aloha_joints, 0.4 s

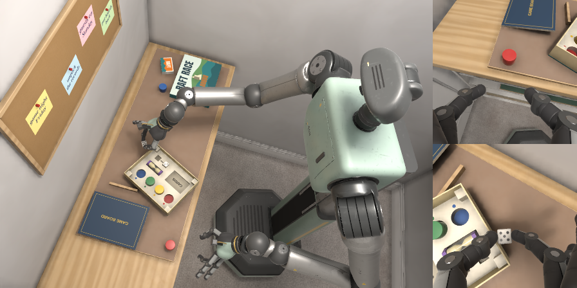R joints 25 16 -15 81 -49 -61 134, 675 -183 115, 49 13 -86, 34 -94 5, 17, tips 0 -19 145, 23 93 136, 0 16 146, -23 92 138. L joints -32 25 -8 128 -1 -48 113, 434 240 120, 71 -6 -70, -9 -100 0, 53, tips 0 36 145, 23 -102 129, 0 -34 147, -23 -103 129. Torso joints 934. Base. Camera 567 454 1408, -13 -44 -89, -99 2 14
[-0.558, 0.442, -0.143, 2.241, -0.017, -0.843, 1.974, 0.42, 0.000, 0.036, 0.145, 0.023, -0.102, 0.129, 0.000, -0.034, 0.147, -0.023, -0.103, 0.129, 0.435, 0.280, -0.253, 1.416, -0.859, -1.064, 2.331, 0.13, 0.000, -0.019, 0.145, 0.023, 0.093, 0.136, 0.000, 0.016, 0.146, -0.023, 0.092, 0.138, 0.934, 0.000, 0.000, 0.000]

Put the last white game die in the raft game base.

[-0.557, 0.441, -0.144, 2.240, -0.016, -0.843, 1.973, 0.42, 0.000, 0.036, 0.145, 0.023, -0.102, 0.130, 0.000, -0.034, 0.147, -0.023, -0.102, 0.129, 0.402, 0.305, -0.205, 1.455, -1.163, -0.914, 2.194, 0.01, 0.000, -0.017, 0.144, 0.023, 0.094, 0.136, 0.000, 0.013, 0.145, -0.023, 0.097, 0.133, 0.935, 0.000, 0.000, 0.001]
